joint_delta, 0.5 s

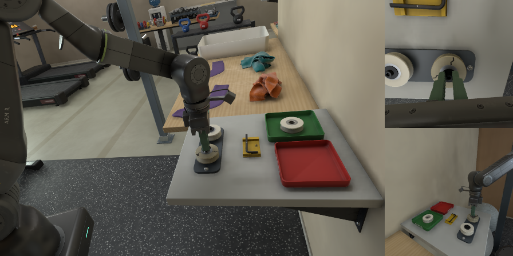R joints -22 39 82 0 58 -144, 565 132 62, 0 0 -100, -25 -97 0, 12. Torso joints 431. Camera 495 -420 467, 7 85 -52, 96 -19 -19

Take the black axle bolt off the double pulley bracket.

R500497501501502307488
